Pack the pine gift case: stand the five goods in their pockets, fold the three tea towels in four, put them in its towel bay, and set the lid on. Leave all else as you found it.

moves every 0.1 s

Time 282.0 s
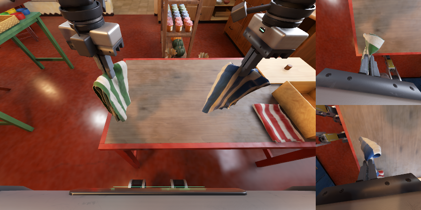C555 R559555318500600500499500600003e614502271 L463555316500600500597500475004e397518292 E500554

R500479500e500479500 L500479500e499479500
R500481500e500480500 L500481500e499480499
R500488500e501483500 L500488500e499485499
hold
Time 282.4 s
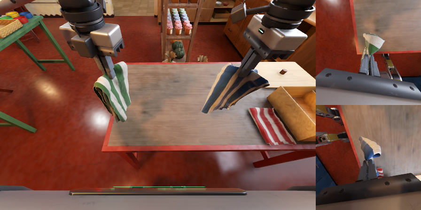C555 R559555318500600500499500600003e614501271 L463555316500600500597500475004e397517292 E500554

hold
hold
hold
hold
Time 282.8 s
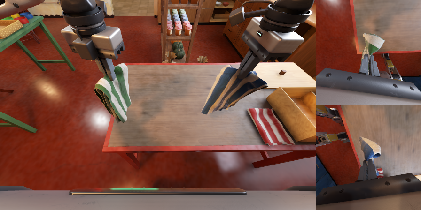C555 R559557318500600500499500600003e614502271 L463557316500600500597500475004e397519292 E500554

hold
B500500498
B500500493
B500500485
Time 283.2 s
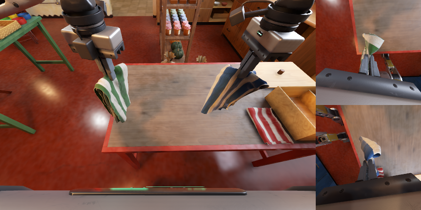C555 R559557318500600500499500600003e614502271 L463557316500600500597500475004e397519292 E500554

B500500478
B500500471
B500500465
R501500499 B500500459
